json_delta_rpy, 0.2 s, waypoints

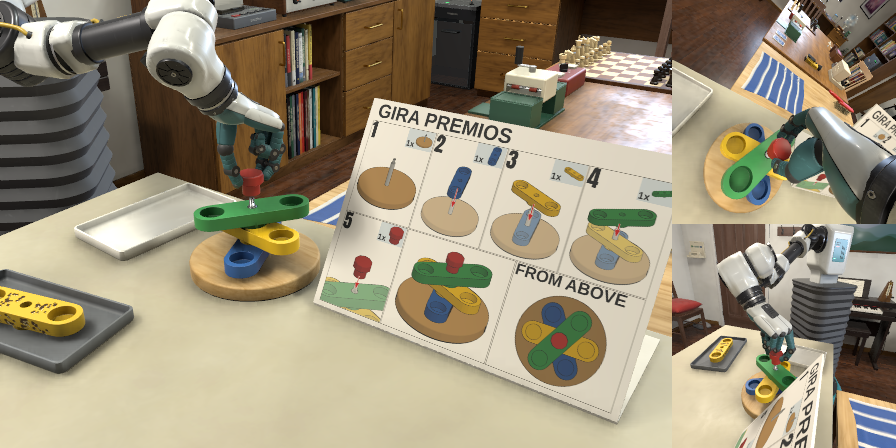R 495 -543 156, 0 0 -100, 78 63 0, 30, tips 15 25 124, 23 69 125, 6 69 125, -10 43 56, -22 42 51. Base. Camera 531 -1498 544, 8 89 -44, 100 -10 0

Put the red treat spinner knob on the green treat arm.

{"arm": {"position": {"x": 0.1, "y": -0.9, "z": -11.3}, "rotation": {"roll": -0.2, "pitch": 0.2, "yaw": -0.5}, "grip": 0.16, "thumb": {"thumb_x": 1.4, "thumb_y": 18.9, "thumb_z": -5.0}, "index": {"index_x": -0.6, "index_y": -10.4, "index_z": -3.1}, "middle": {"middle_x": -1.0, "middle_y": -9.2, "middle_z": -3.0}, "ring": {"ring_x": -0.1, "ring_y": 0.3, "ring_z": -0.3}, "little": {"little_x": 0.4, "little_y": 0.0, "little_z": 0.1}}}
